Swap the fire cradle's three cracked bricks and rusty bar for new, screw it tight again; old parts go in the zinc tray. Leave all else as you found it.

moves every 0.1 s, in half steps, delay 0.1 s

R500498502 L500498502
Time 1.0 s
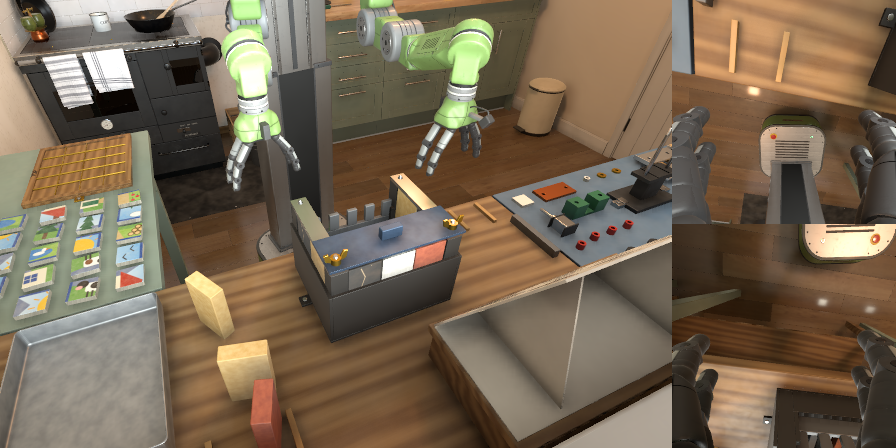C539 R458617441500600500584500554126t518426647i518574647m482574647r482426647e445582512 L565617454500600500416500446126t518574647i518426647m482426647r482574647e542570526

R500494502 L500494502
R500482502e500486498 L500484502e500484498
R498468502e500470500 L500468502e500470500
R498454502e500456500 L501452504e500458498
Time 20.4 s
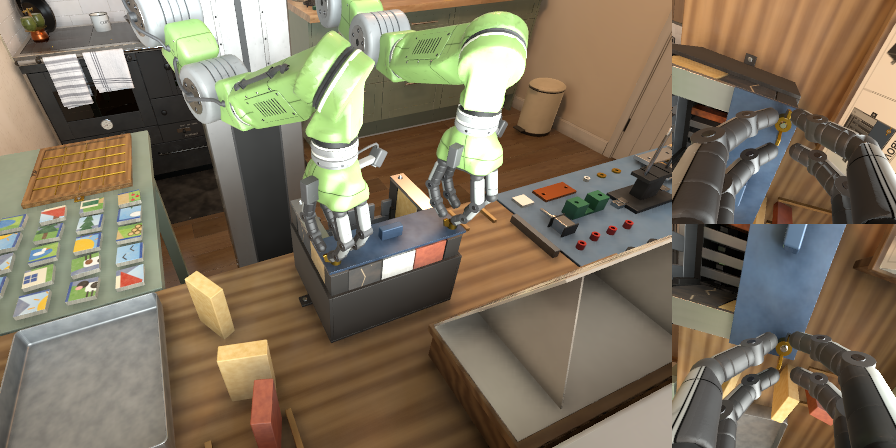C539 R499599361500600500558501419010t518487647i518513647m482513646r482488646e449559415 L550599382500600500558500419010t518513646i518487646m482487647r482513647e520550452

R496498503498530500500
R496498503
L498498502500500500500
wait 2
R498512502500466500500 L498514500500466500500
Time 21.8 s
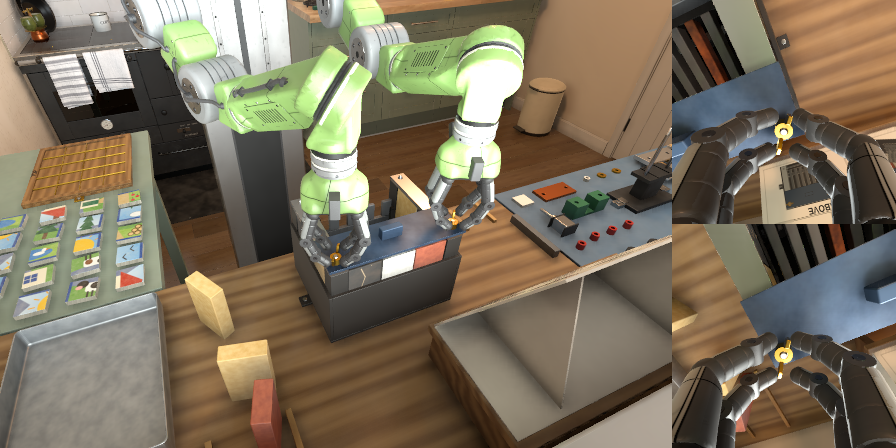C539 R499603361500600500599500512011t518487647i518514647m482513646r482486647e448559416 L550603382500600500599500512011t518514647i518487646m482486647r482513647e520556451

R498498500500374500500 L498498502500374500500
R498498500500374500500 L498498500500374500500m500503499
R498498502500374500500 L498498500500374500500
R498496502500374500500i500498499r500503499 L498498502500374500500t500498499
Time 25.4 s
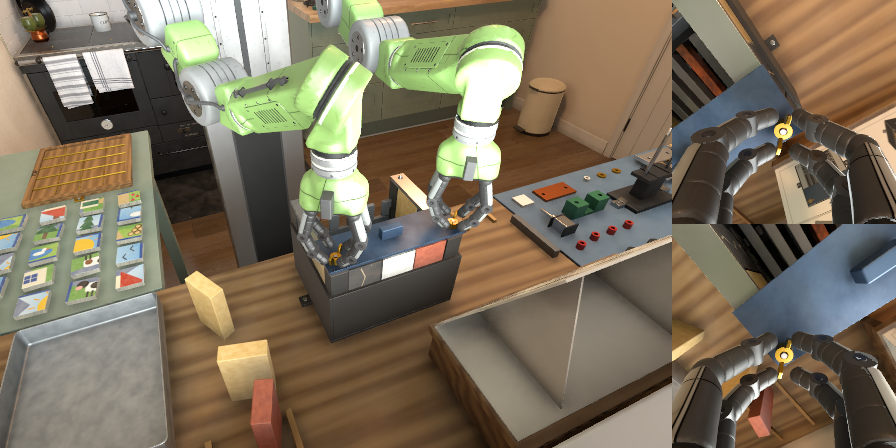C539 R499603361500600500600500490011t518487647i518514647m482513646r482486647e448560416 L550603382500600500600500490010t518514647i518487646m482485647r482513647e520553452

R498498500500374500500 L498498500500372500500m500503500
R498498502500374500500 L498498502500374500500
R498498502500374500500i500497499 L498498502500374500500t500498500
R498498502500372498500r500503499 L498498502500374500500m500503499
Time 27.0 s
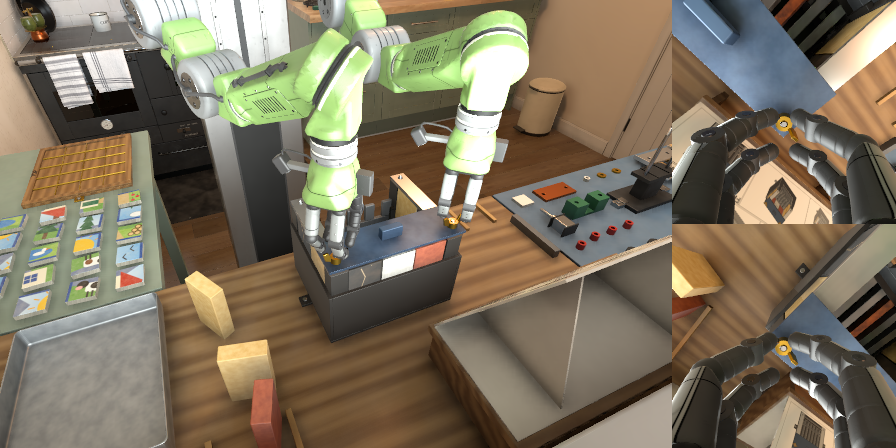C539 R499599361500600500547500588009t518487647i518512646m482513646r482488646e448557416 L550599382500600500546500589010t518513646i518487646m482488646r482513647e520556450

R497498505500622500500 L498498500500622500500
R496498503500622500500 L496498503500620500500
R498498500500620498500 L498498502500620500500
R498498500500620500500 L498498502498622500500
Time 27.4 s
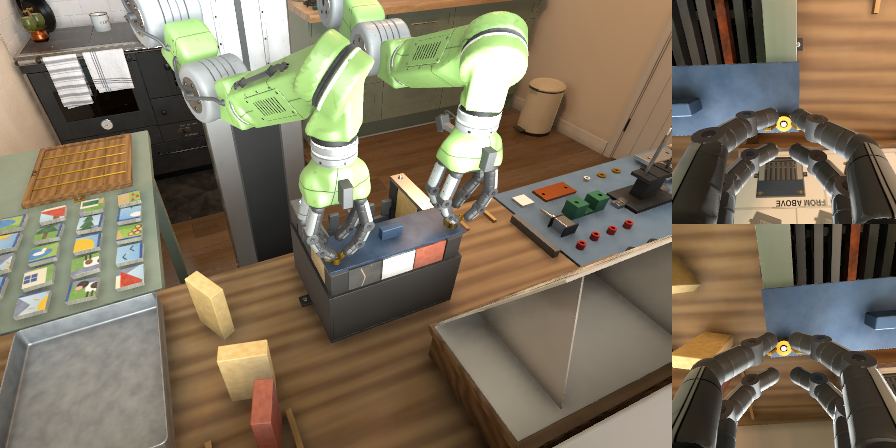C539 R499599361500600500597500522009t518487647i518512646m482513646r482488646e449559415 L550599382500600501597500523010t518513646i518487646m482487647r482513647e520553451

R498498502500620500500 L498498502498622500500
R498498502500622500500e502504498 L498498502500620500500e498466502
R498498502498622500500 L498498502500620500500
R496498503500612500500 L498498502500612500500
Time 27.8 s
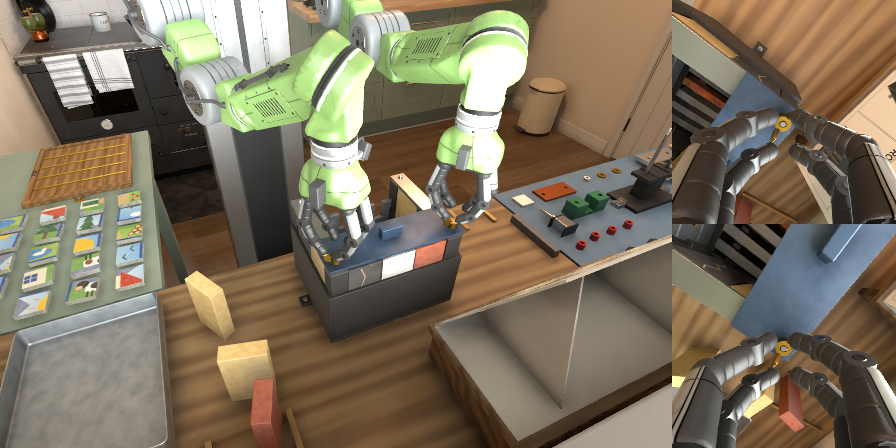C539 R499599361500600500581500441009t518487647i518512646m482513646r482487646e449560415 L550599382500600500581500441010t518513646i518487646m482487647r482513647e520549452

R496498503500572500500 L498498502500574498500
R496498503500530500500
hold
L498498502498500500500
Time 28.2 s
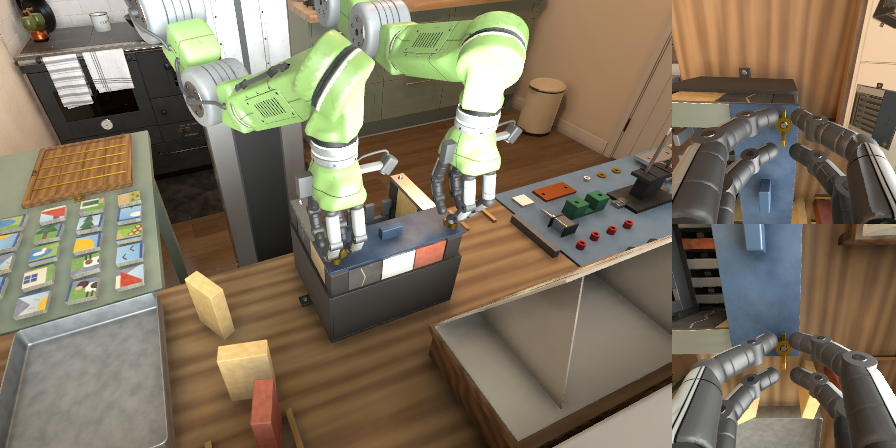C539 R499599361500600500538500408009t518487647i518512646m482513646r482487646e449560415 L550599382501600500539500408010t518513646i518487646m482487647r482513647e519545452

L498498502
hold
R498500502500494500500 L498500500500494500500
R498512500500466500500 L498512502500466500500
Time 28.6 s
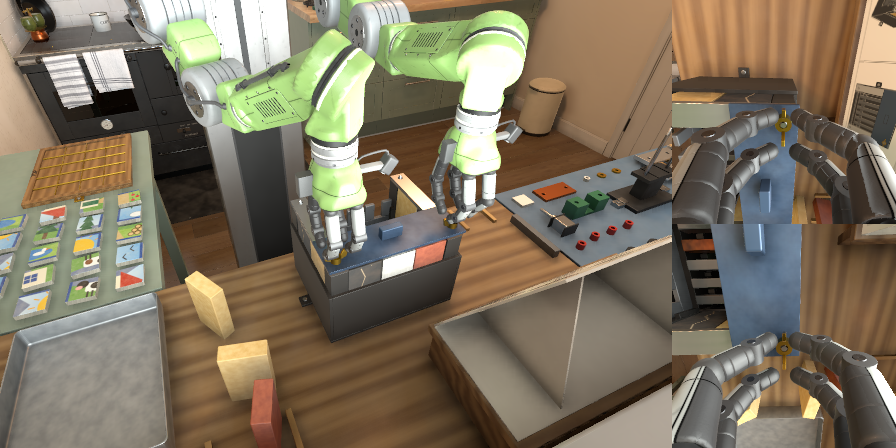C539 R499599361500600500538500408009t518487647i518512646m482513646r482487646e449560415 L550599382500600500538500408010t518513646i518487646m482487647r482513647e519546453

R498524500500434500500 L498522502500434500500
R496520503500404500500 L498520502500404500500
R496508503500384498500 L498506500500384500500
R498500502500376498500i500500501 L498500502500376500500
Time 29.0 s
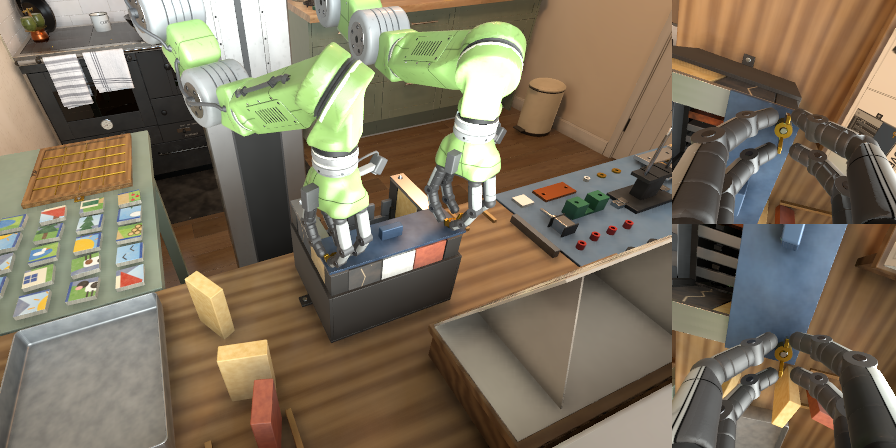C539 R499602361499600500572500431010t518487647i518513646m482513646r482487647e449561415 L550602382500600500572500431010t518513646i518487646m482486647r482513647e519549453

R498498500500374500500 L498498500500374500500
R498498502500374500500r500501500 L498498500500374500500m500502499
R498498500500372500500 L498500500500372500500t500499500
R498498502500374500500i500498499 L498498502500374500500
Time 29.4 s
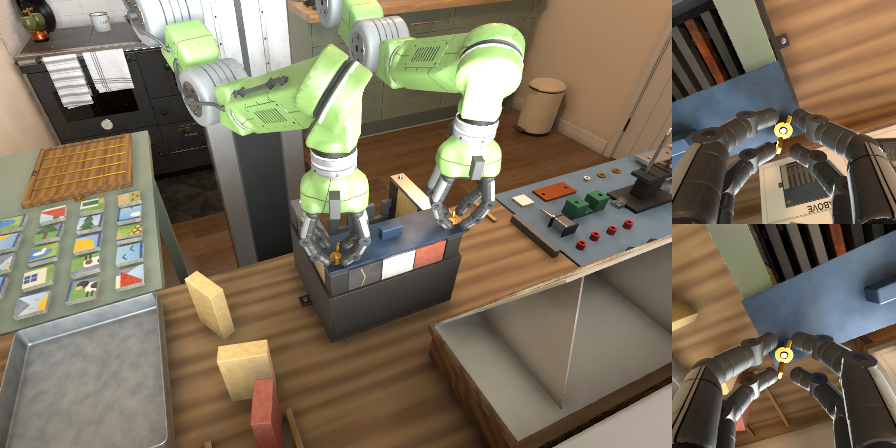C539 R499602361500600500599500513012t518487647i518514647m482513646r482486647e448561416 L550602382500600500599500513010t518514647i518487646m482486647r482513647e520553452

R498498502500374500500r500502499 L498498502500374500500m500502499
R498498502500374500500r500503499 L498498502500374500500
R496498503500372500500i500498499 L498498502500372500500m500503499
R498498502500372500500 L498498502500372500500t500498500
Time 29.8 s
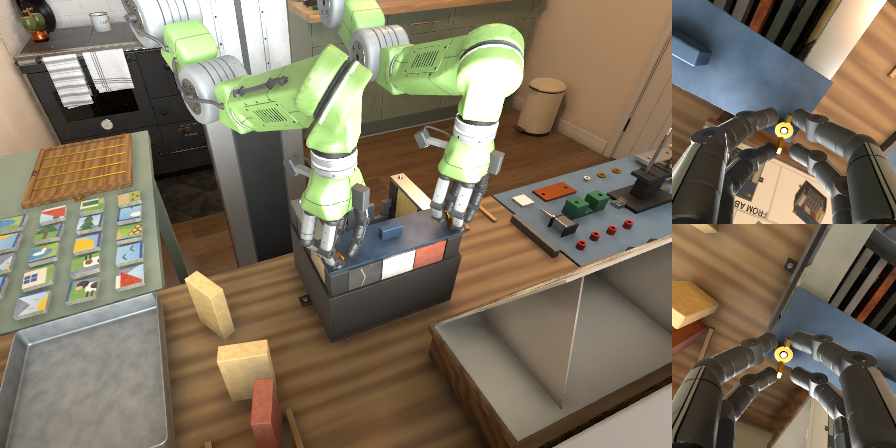C539 R499603361500600500552500585011t518487647i518514647m482513646r482486647e448559416 L550602382500600500552500585010t518514647i518487646m482486647r482513647e520557451

R498498502500374500500i500497499r500503499 L498498502500374500500
R498498502500374500500 L498498502500374500500
R498494500500390498500 L498496502500390500500t500498499
R498482500500470498500r500503499 L498484502500470500500
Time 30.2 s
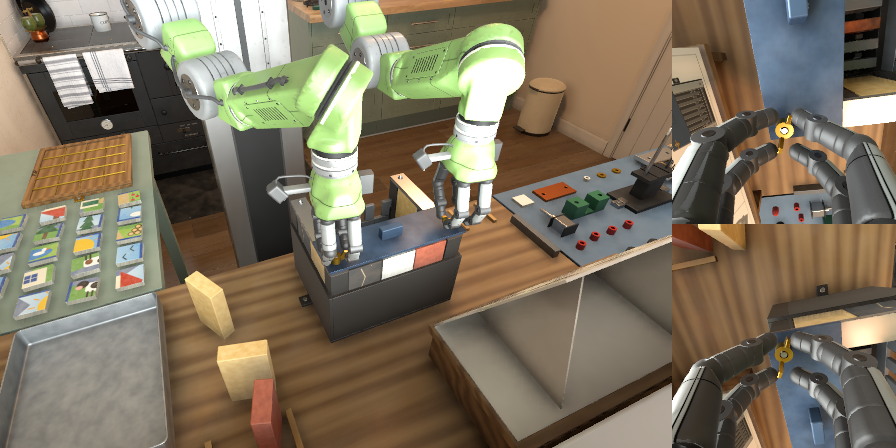C539 R499602361500600500466499594011t518487647i518514647m482513646r482486647e448557416 L550602382500600500466500594010t518513647i518487646m482487647r482513647e520560450

R498472500498560500500 L498472500500560500500
R496476503498610500500r500501500 L496476501500610500500m500501500
R497490505500620500500i500501500r500499500 L496490503500622500500t500501500m500499500
R498498502502622500500 L496498503500622500500
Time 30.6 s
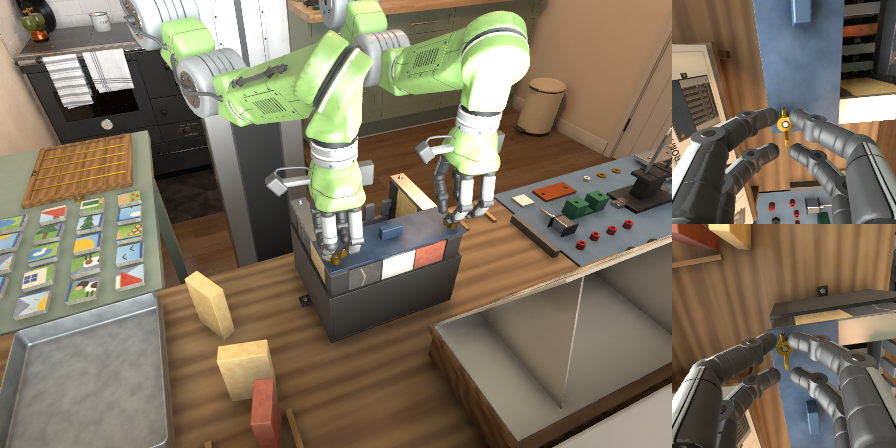C539 R499599361500600500484500599009t518487647i518512646m482513646r482489646e448557416 L550599382500600500483500599008t518512646i518487646m482488646r482513647e521557450

R498498500500622500500 L498498502500622500500
R498498500500620500500 L498498502500620500500
R498500502500620500500 L500498502500620500500
R498498502500622500500 L498498502500622500500
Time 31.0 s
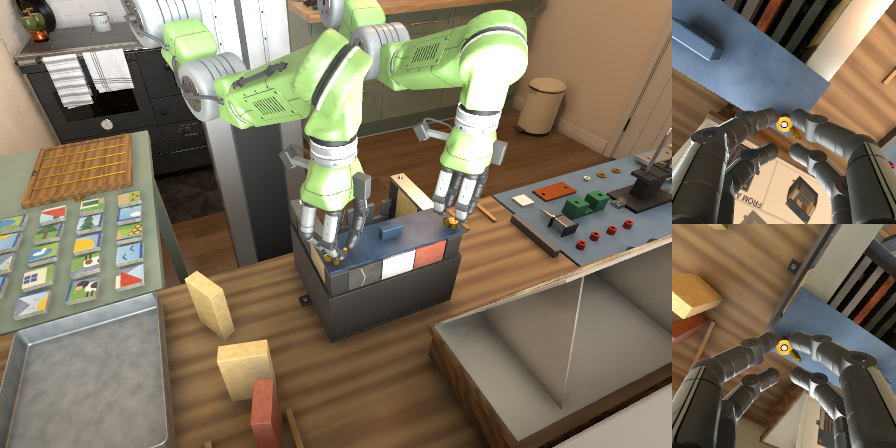C539 R499599361500600500564500577010t518487647i518513646m482513646r482488646e448558415 L550599382500600500564500577010t518513646i518487646m482487646r482513647e520555451

R497498505500622500500 L498498502500622500500
R496498503500620500500 L496498503500620500500
R498498502500620500500 L498498502500620500500
R498498500500622500500e503502495 L498498500500622500500e498462502
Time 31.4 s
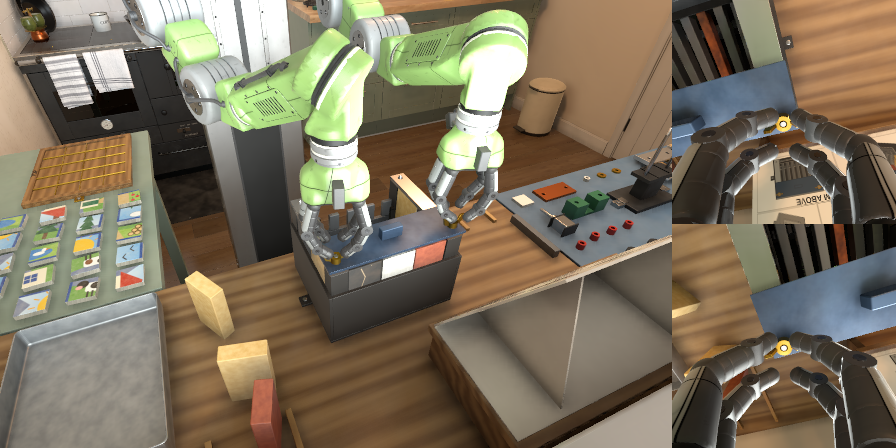C539 R499599361500600500600500501010t518487647i518513646m482513646r482488646e449560415 L550599382500600501600500501010t518513646i518487646m482487646r482513647e520551451

R498498500500620500500 L498498502500620500500
R496498503500620500500 L496498503498620500500
R496498503500614500500 L498498502498612500500
R498498502498574500500 L498498502500572500500
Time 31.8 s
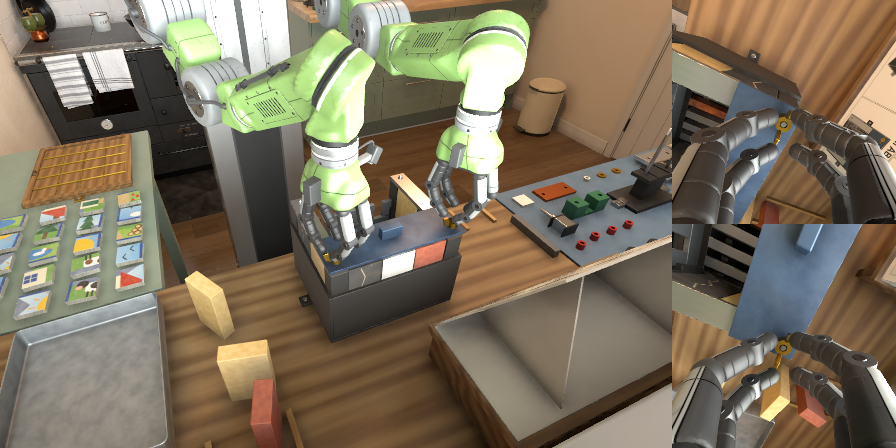C539 R499599361500600500566501425010t518487647i518513646m482513646r482488646e449560415 L550599382500600500566500425010t518513646i518487646m482487646r482513647e519545452

L498498502500530500500
R496498503500504500500
R496498503
hold
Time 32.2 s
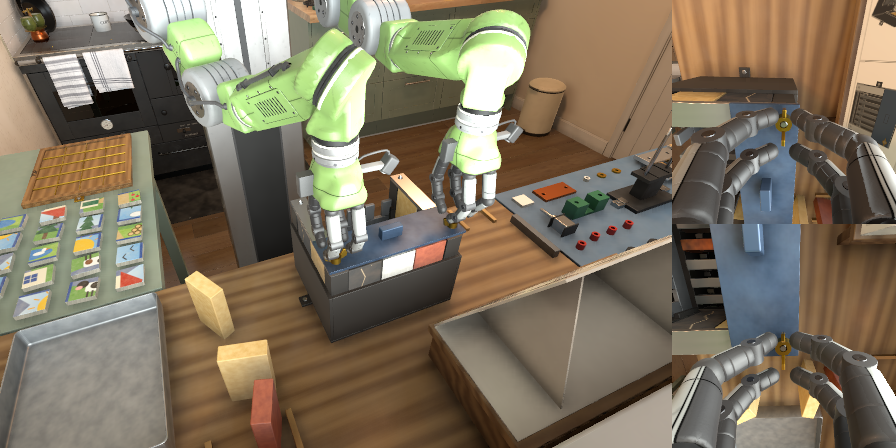C539 R499599361499600500538500408010t518487647i518513646m482513646r482488646e449560415 L550599382500600500538500408010t518513646i518487646m482487646r482513647e519544453

R498500502500494498500 L498500502500494500500
R496512503500466498500 L498512502500466500500
R496524503500434500500 L496524503500434498500
R496520503500404500500 L496520501500404498500
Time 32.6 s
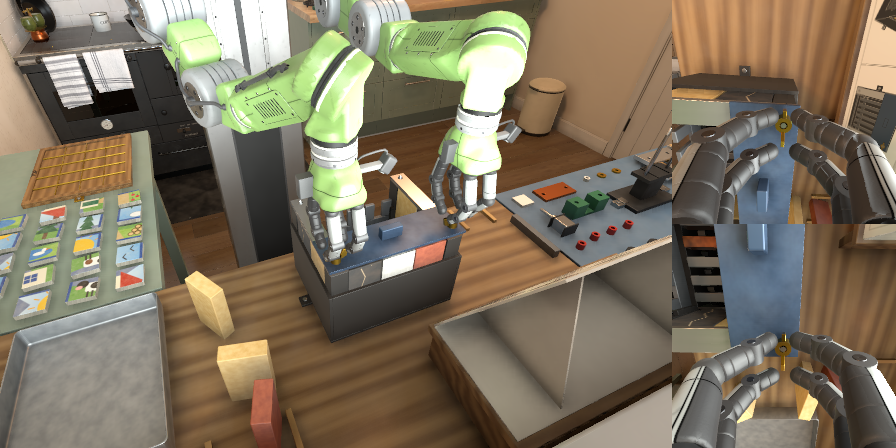C539 R499600361500600500547500412010t518487647i518513646m482513646r482488646e449561415 L550600382500600500547500412010t518513646i518487646m482487646r482513647e519545453

R498506502500384500500 L498508500500384500500
R498500502500376500500r500500501 L498500502500374500500
R498500502500374500500i500499500 L498500502500374500500m500501500
R498498502500374500500 L498498502500374500500
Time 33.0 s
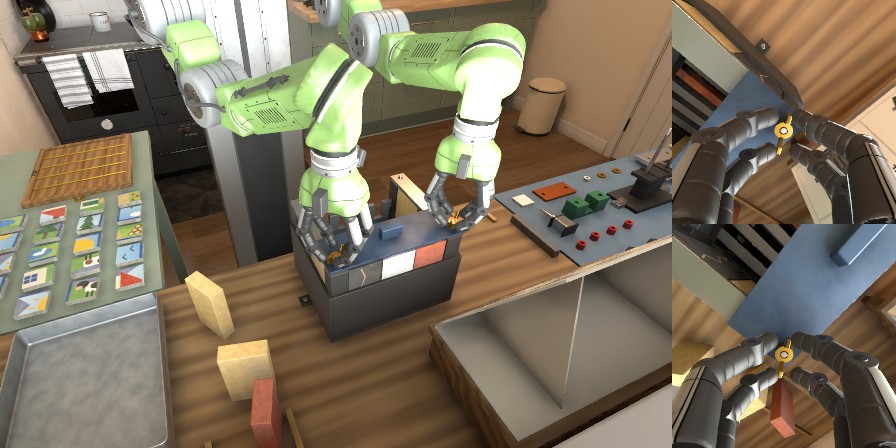C539 R499602361500600500595500468011t518487647i518514647m482513646r482486647e448561415 L550602382500600500595500468010t518514647i518487646m482486646r482513647e519550452

R498498502500372500500i500498500r500502500 L498498502500372500500m500502500
R498498502500372500500r500503499 L498498502500372500500t500498500m500502500
R496498503500374500500 L498498502500374500500
R496498503500374500500i500498499e500498498 L498498502500374500500m500502500e503508493
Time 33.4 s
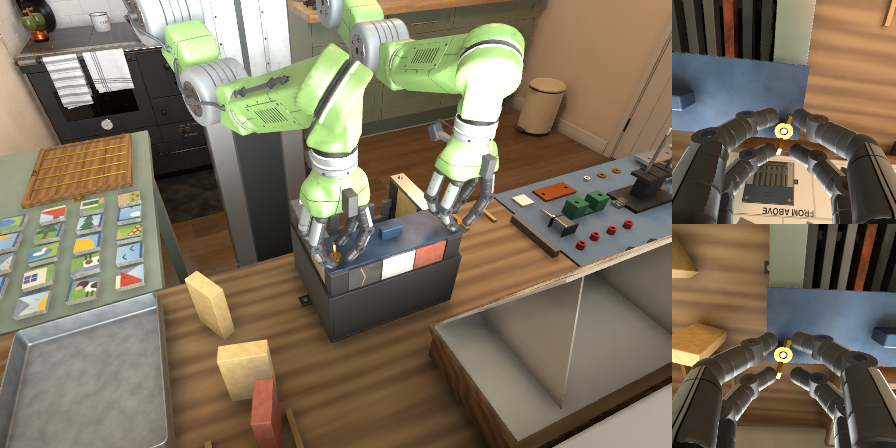C539 R499602361500600500584500555011t518487647i518514647m482513646r482485648e448560416 L550602382500600500584500555011t518514647i518487646m482486647r482513647e520554452

R498498502500374500500i500497499r500504498 L498498502500374500500
R498498502500374500500 L498498502500374500500m500503499
R498498502500374500500 L498498500500374500500
R498498502500372500500 L498498500500372500500t500498499
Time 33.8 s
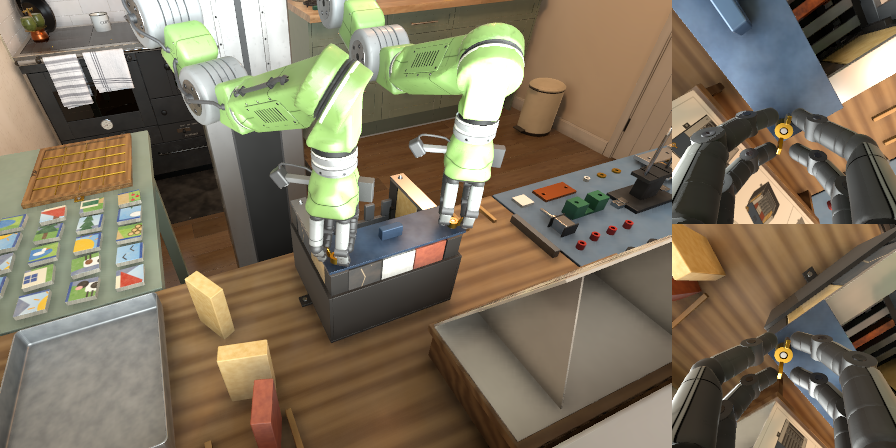C539 R499602361500600500510500599010t518487647i518513647m482513646r482486647e448560416 L550602382500600500510500600010t518513647i518487646m482486647r482513647e520557451

R498494500500388500500 L498496502500390500500
R498482502500470498500r500503499 L498484502500472500500
R498470502500560498500 L498472502500560500500
R496476503500610500500r500501500 L496476503500610500500m500501500
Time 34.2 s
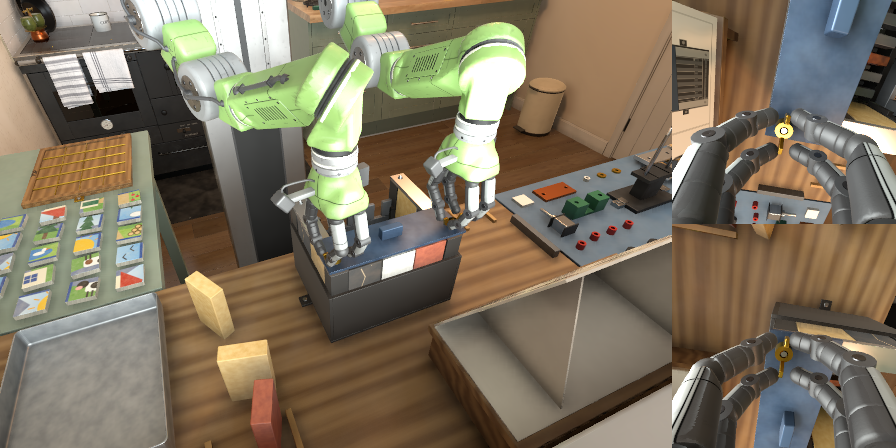C539 R499601361500600500448500586010t518487647i518513647m482513646r482488646e448558416 L550601382499600500449499586009t518513647i518487646m482488647r482513647e520558451

R496490503500620500500i500501500r500499501 L496490503500620500500t500501500m500499500
R498498500500622500500r500498501 L498498502500620500500e498478500
R498500500500622500500 L498498500500622500500
R498498500500620500500 L498498502500622500500
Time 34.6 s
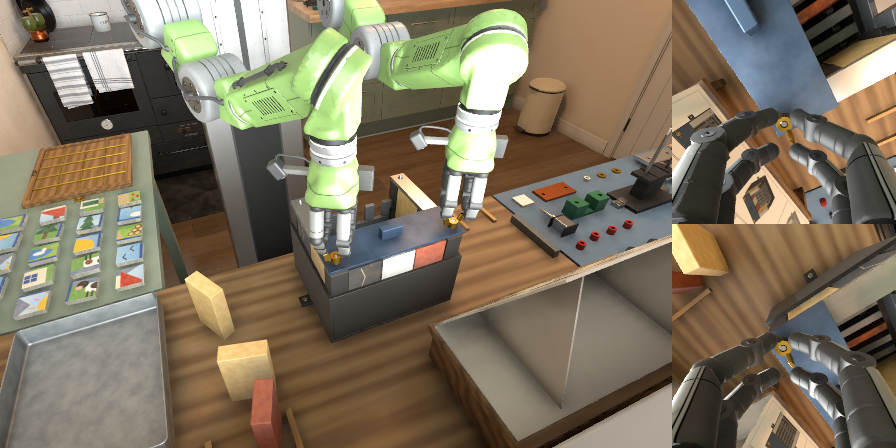C539 R499599361500600500527500596009t518487647i518512646m482513646r482488646e448559415 L550599382500600500526500596009t518513646i518487646m482488646r482513647e520554451

R496500503500620500500 L498498502500622500500
R498498502500620500500 L498500502500620500500
R499498504500622500500 L498498500500620500500
R498496502500622500500 L498498502500620500500
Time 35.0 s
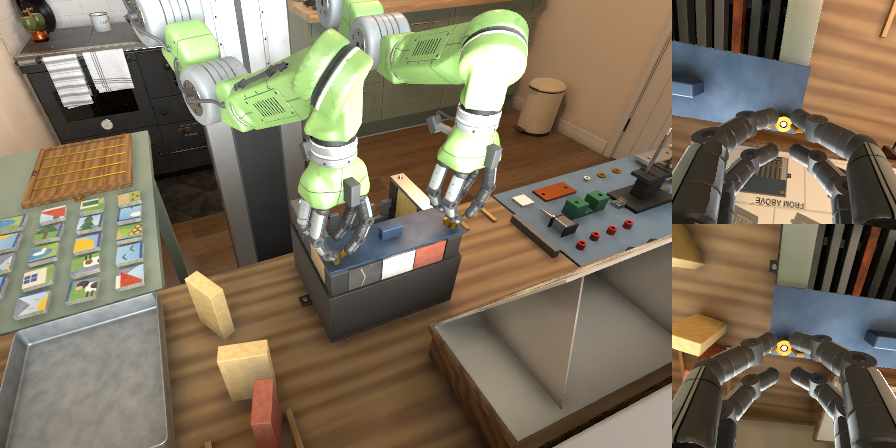C539 R499599361500600500590500543010t518487647i518513646m482513646r482487647e449560415 L550599382500600501590500543010t518513646i518487646m482487646r482513647e520550452

R496498503500622500500 L498498502500622500500e500478502
R496498501500620500500 L498498502500620500500
R496498503500620500500 L496498503500620500500
R498496502500620498500 L496498503500620500500
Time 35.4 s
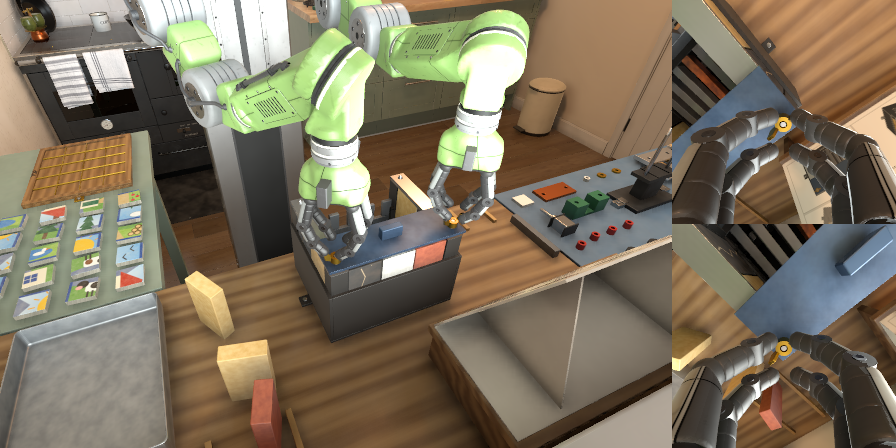C539 R499599361500600500591500459010t518487647i518513646m482513646r482487647e449561415 L550599382500600501591500460010t518513646i518487646m482487646r482513647e519546452

R498502502500614498500 L498500502498614500500
R498514502500574500500 L498514502498574500500
R496528503500530500500 L498528502
R498522502 L498524502500504500500
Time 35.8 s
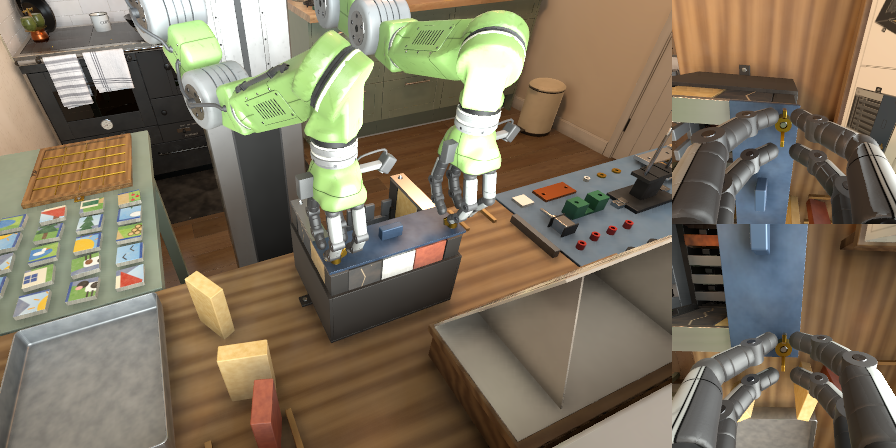C539 R499600361500600500540500409010t518487647i518513646m482513646r482487647e449562415 L550600382500600500541500409010t518513646i518487646m482487646r482513647e519544453

hold
hold
R496498503
hold
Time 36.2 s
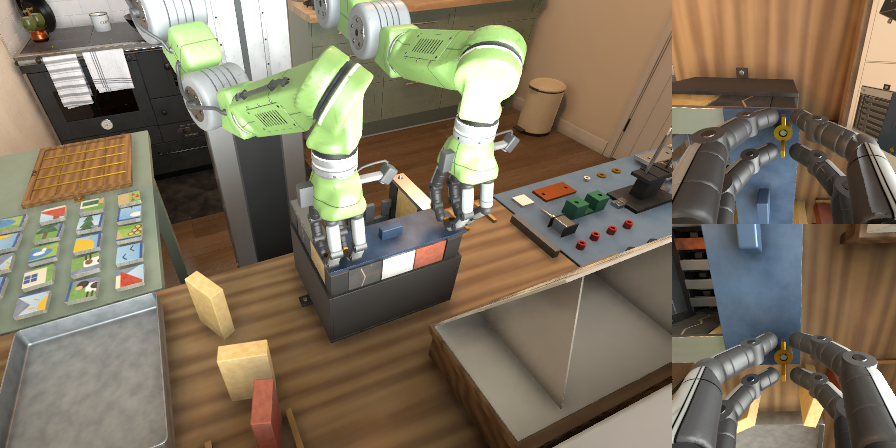C539 R499603361500600500538500408010t518487647i518513646m482513646r482487647e449562415 L550603382500600500539500408010t518513646i518487646m482487646r482513647e519546453

hold
R496498501500454500500t500506499i500496500m500495500r500505500e504498497 L498498500500456500500t500496500i500504500m500505500r500495500e501498494
R496498501500410500500 L498500500500410500500
R498498502500388500500t500506500i500495500r500505500 L496498503500386500500t500496500i500505500r500495500
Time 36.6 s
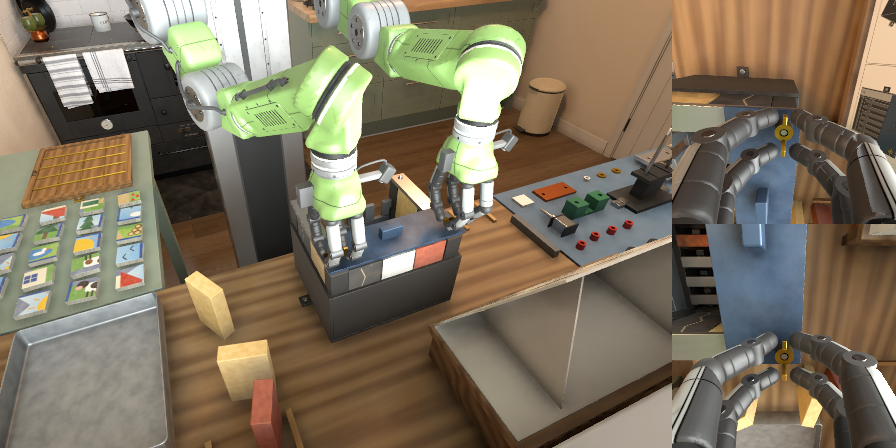C539 R499603361500600500548500412008t518488647i518512646m482512646r482488647e448563415 L550603382500600500548500412008t518512646i518488646m482488646r482512647e519546453

R498498502500386500500t500504500i500501500m500495500r500500499 L496498503500386500500t500501500i500505500m500500499r500495500
R498498502500384500500t500499500m500495500 L498498502502386500500i500505500r500495500
R498498502500384500500t500510494i500482491m500485492r500519491 L498500500502386500500t500493497i500507497m500509496r500492496
R498498502500384500500t500521487i500465479m500471480r500535479 L498500500500384500500t500480491i500522487m500528486r500478487
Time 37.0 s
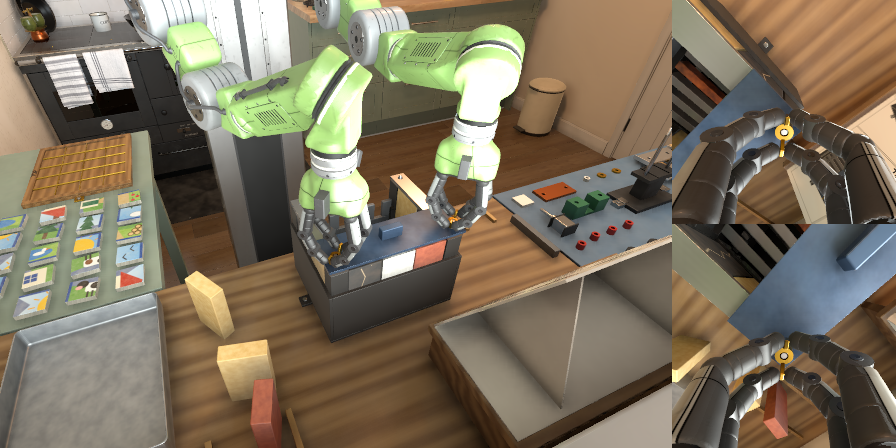C539 R499603361500600500596500474003t518494647i518513647m482506647r482488647e448562415 L550603382500600500596500474003t518512647i518493647m482488647r482507647e519549453

R496498503500386500500t500528481i500456469m500462469r500545468 L498498502500384500500t500470483i500534474m500541473r500466475
R496496503500386500500i500459470r500542469 L498496502500386500500t500469480i500538469m500542469r500462470
R498496502500384500500i500460471r500541470 L498496502500386500500m500541470
R498496502498384498500e502496498 L498496502500386498500i500538470e501508496
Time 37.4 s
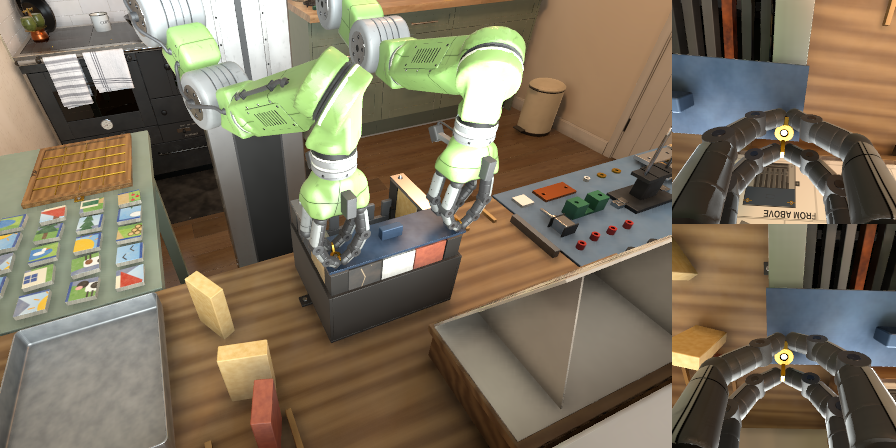C539 R499603361500600501585500552000t519495645i518509646m482505645r482492646e448562415 L550603382500600501585500552000t518508646i518495645m482492646r482505646e520553452

R498496502500386498500 L498496502500384498500t500471481
R498496502500386500500 L498496502500386500500
R498496502500384500500 L498496502498386500500
R498496502498384500500 L498496502500384500500
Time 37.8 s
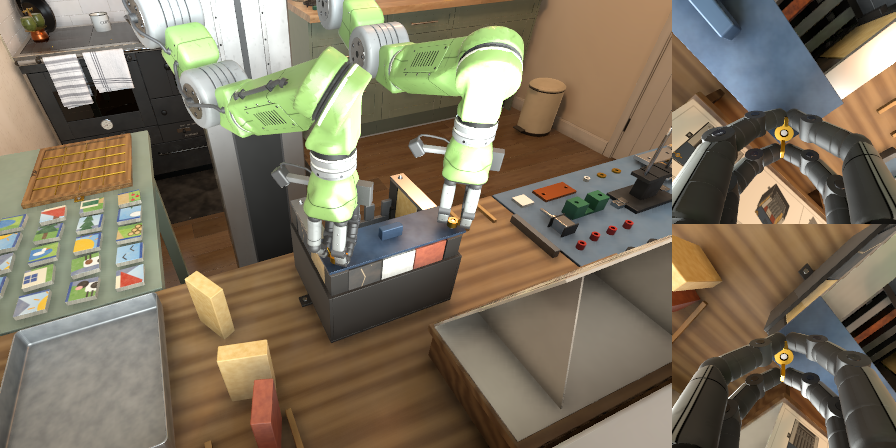C539 R499603361500600501521499598000t519495645i518509646m482505645r482492646e448561415 L550603382500600501520500598000t518508646i518495645m482492646r482505646e520555452

R496496503500386500500 L496496503500384500500
R496496503500386500500 L498496502500386500500
R496496503500392498500 L498496502500394498500
R498496502500430498500 L496496503500430498500
